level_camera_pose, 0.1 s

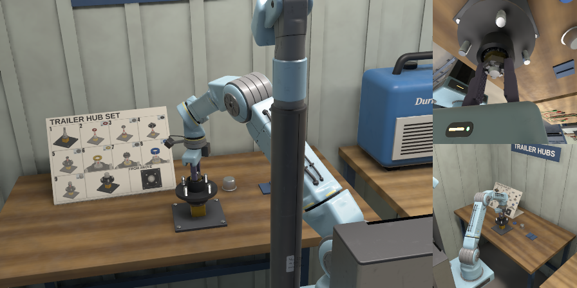R -86 638 1288, 1 100 0, 22 0 98, 27. Base. Camera 791, -2 39 92, 100 4 0
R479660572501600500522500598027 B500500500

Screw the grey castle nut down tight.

R480659571501600500558499582000
